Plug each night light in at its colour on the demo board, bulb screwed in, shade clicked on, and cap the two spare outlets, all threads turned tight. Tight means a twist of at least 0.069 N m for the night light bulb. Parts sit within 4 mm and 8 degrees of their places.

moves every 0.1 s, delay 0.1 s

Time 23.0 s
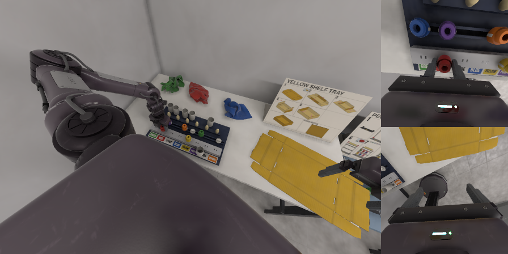C557 R608604260500600500572500430110e605514188 L453672356500600500592500460037e406553326 E544557

L500505498
L500506498
L500506498
L500507498
L500508498
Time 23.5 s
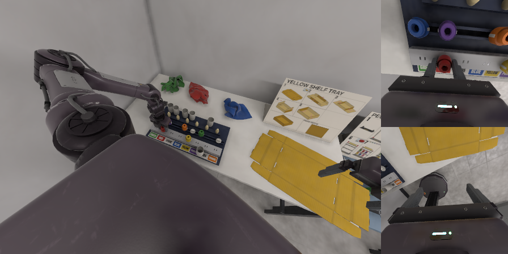C557 R608604260500600500572500430110e605514189 L453674356500600501592501460037e407553327 E544557

L500509498
hold
hold
L500504498
L500502498
L500500498
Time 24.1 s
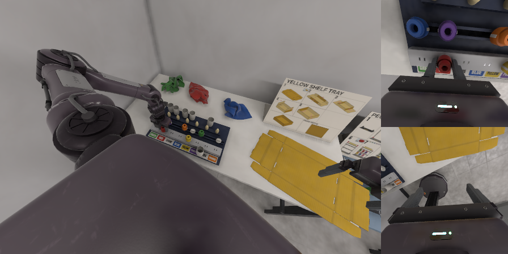C557 R608604260500600500572500430110e605514189 L453675356500600500592500460037e408554328 E544557

L500498498
hold
L500497498
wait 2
L500499498
hold
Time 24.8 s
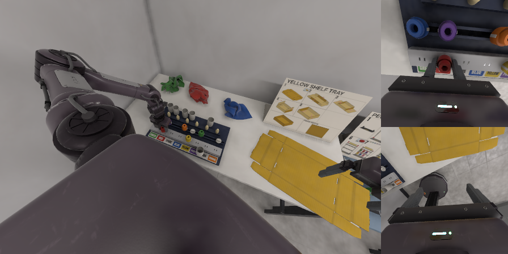C557 R608604260500600500572500430110e605514188 L453675355500600500592500460037e407553327 E544557

hold
hold
L500499499
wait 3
L500499499500500500511
hold
hold
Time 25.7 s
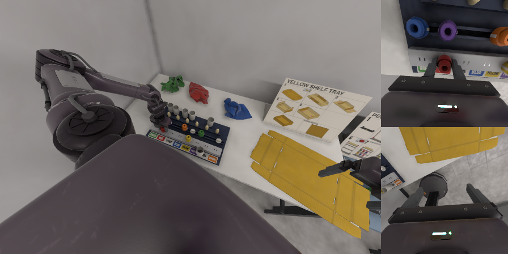C557 R608604260500600500572500430110e605514188 L453675356500600500592500460037e407553327 E544557

hold
L500498499
L500493498
L500486499
L499480502
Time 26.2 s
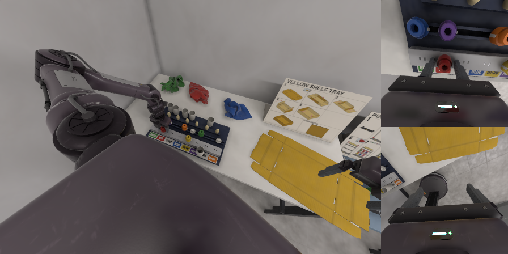C557 R608604260500600500572500430110e605514188 L453673355500600500592500460048e406553326 E544557

L497477507
L494480519
L491486530
L490493534
L491498533
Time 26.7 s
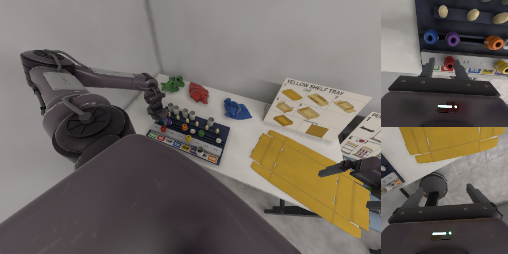C557 R608604260500600500572500430110e605514188 L450664366500600500592500460048e405552326 E544557

L492501526
L494501517
L497502508
L499503503
hold
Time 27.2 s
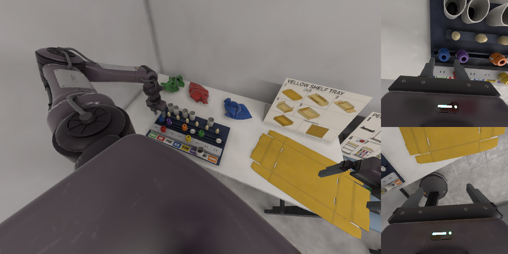C557 R608604260500600500572500430110e605514188 L447665377500600500592500460048e409553329 E544557

hold
L500500499
L499505499
L499511499
L500519498
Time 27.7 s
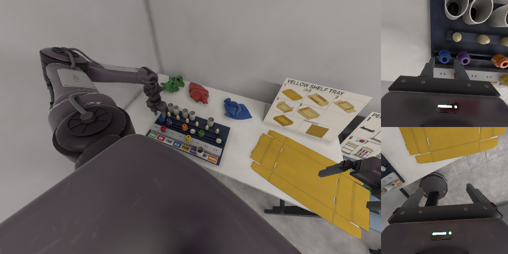C557 R608604260500600500572500430110e605514188 L447668377500600500592500460048e411554330 E544557

L501524499
L500519499
L500511499
L499505498
hold
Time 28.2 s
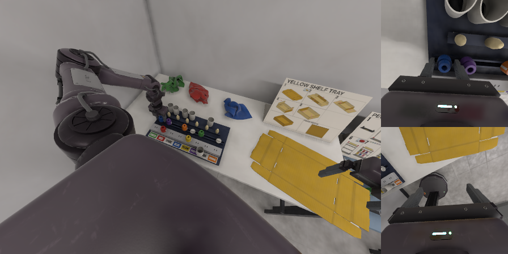C557 R608604260500600500572500430110e605514188 L447677377500600500592500460048e415556333 E544557

hold
L500498499500500500460
L501499499500500500460
L501499499500500500460
hold
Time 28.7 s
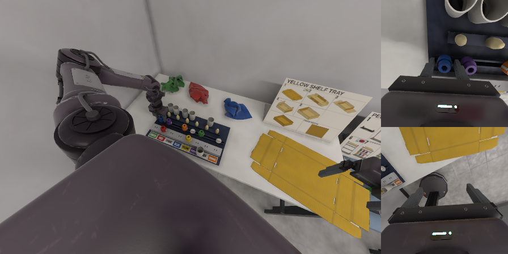C557 R608604260500600500572500430110e605514188 L447677377500600500592500460043e415556333 E544557

L500498498500500500460
L500499498500500500490
L500499499501500500490
L500499499501500500490
L500499499500500500500
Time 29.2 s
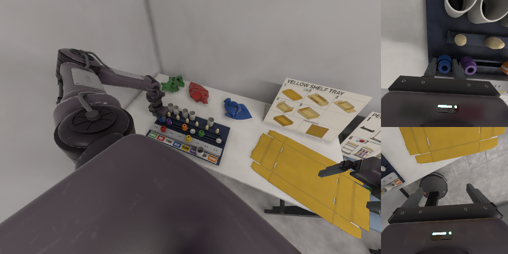C557 R608604260500600500572500430110e605514188 L447677377500600500592500460037e415556333 E544557

hold
hold
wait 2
L500494498
L500488498
L501480498
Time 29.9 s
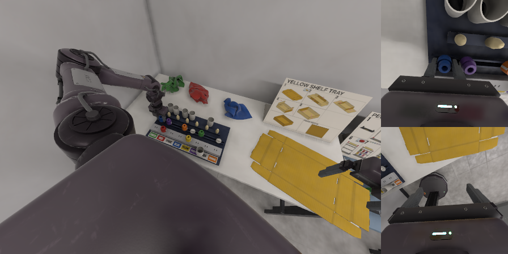C557 R608604260500600500572500430110e605514188 L447677377500600500592500460037e414556333 E544557

L503473495
L509472489
L517475482
L526481474
L531488467
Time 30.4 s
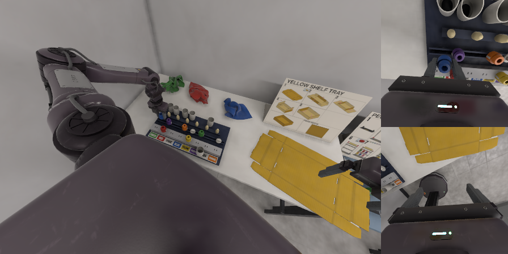C557 R608604260500600500572500430110e605514188 L451664373500600500592500460037e409553328 E544557

L535493464
L536498463
L535501464
L533504465e518503515
L528509471e520503516
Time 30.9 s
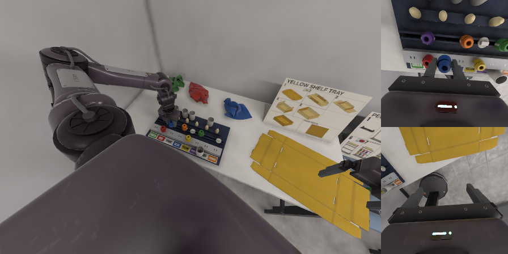C557 R608604260500600500572500430110e605514188 L470661354500600500592500460037e411553331 E544557

L521513478e520504514
L512515486e517504511
L505514493
L502510497
L500506498
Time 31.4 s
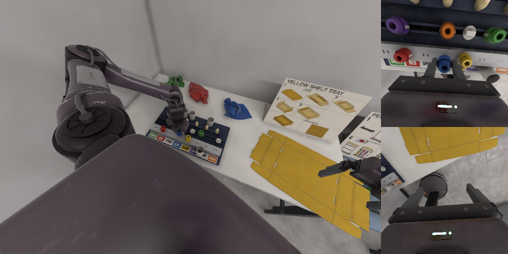C557 R608604260500600500572500430110e604514188 L480669344500600500592500460037e420555337 E544557

hold
L499500499
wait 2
L500499499
hold
L500500499
L500502499
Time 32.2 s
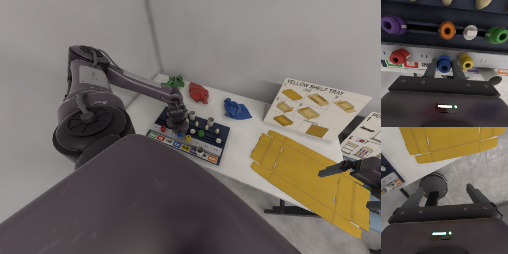C557 R608604260500600500572500430110e604514188 L480670344500600500592500460037e421556337 E544557

L500504499
L500504499
L500504499
L500504499
L500505499
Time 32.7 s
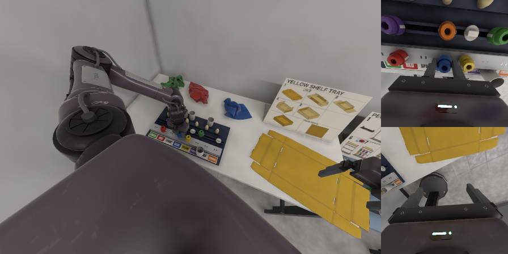C557 R608604260500600500572500430110e605514188 L480673344500600500592500460037e422557338 E544557

L500506499
L500506499
L500506499
L500507499
L500508499
